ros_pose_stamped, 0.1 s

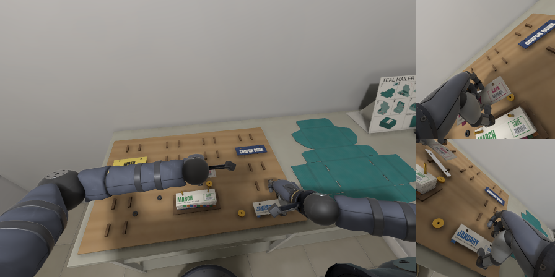R 347 -284 943, 0 0 -100, 100 0 0, 37, tips 15 11 113, 15 82 114, 6 43 74, -10 40 66, -22 39 59. L 475 -24 970, 0 0 -100, -100 -1 0, 25, tips 16 -19 106, 16 -75 107, 6 -43 70, -10 -41 62, -21 -40 56. Base. Camera 129 -11 1550, 67 -9 -73, -13 -99 0
right_pose: {position: {x: 0.3470, y: -0.2835, z: 0.9428}, orientation: {x: -0.707, y: -0.707, z: 0.000, w: 0.001}}
right_gripper: {position: 0.0366}
right_thumb: {thumb_x: 0.0149, thumb_y: 0.0111, thumb_z: 0.1127}
right_index: {index_x: 0.0151, index_y: 0.0821, index_z: 0.1136}
right_middle: {middle_x: 0.0063, middle_y: 0.0433, middle_z: 0.0740}
right_ring: {ring_x: -0.0095, ring_y: 0.0404, ring_z: 0.0661}
right_little: {little_x: -0.0216, little_y: 0.0394, little_z: 0.0593}
left_pose: {position: {x: 0.4752, y: -0.0242, z: 0.9702}, orientation: {x: -0.709, y: 0.705, z: 0.000, w: 0.001}}
left_gripper: {position: 0.0247}
left_thumb: {thumb_x: 0.0161, thumb_y: -0.0192, thumb_z: 0.1061}
left_index: {index_x: 0.0163, index_y: -0.0745, index_z: 0.1073}
left_middle: {middle_x: 0.0064, middle_y: -0.0434, middle_z: 0.0696}
left_ring: {ring_x: -0.0097, ring_y: -0.0411, ring_z: 0.0619}
left_little: {little_x: -0.0213, little_y: -0.0402, little_z: 0.0562}
base: {forward: 0.0000, left: 0.0000, turn_left: 0.000}

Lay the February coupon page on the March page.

right_pose: {position: {x: 0.3468, y: -0.2838, z: 0.9430}, orientation: {x: -0.707, y: -0.707, z: 0.000, w: 0.001}}
right_gripper: {position: 0.0367}
right_thumb: {thumb_x: 0.0151, thumb_y: 0.0108, thumb_z: 0.1126}
right_middle: {middle_x: 0.0063, middle_y: 0.0434, middle_z: 0.0732}
right_ring: {ring_x: -0.0095, ring_y: 0.0407, ring_z: 0.0658}
right_little: {little_x: -0.0215, little_y: 0.0394, little_z: 0.0594}
left_pose: {position: {x: 0.4613, y: -0.0236, z: 0.9661}, orientation: {x: -0.709, y: 0.705, z: -0.002, w: -0.003}}
left_gripper: {position: 0.0238}
left_thumb: {thumb_x: 0.0160, thumb_y: -0.0197, thumb_z: 0.1066}
left_index: {index_x: 0.0162, index_y: -0.0735, index_z: 0.1076}
left_middle: {middle_x: 0.0064, middle_y: -0.0433, middle_z: 0.0695}
left_ring: {ring_x: -0.0098, ring_y: -0.0412, ring_z: 0.0616}
left_little: {little_x: -0.0210, little_y: -0.0402, little_z: 0.0563}
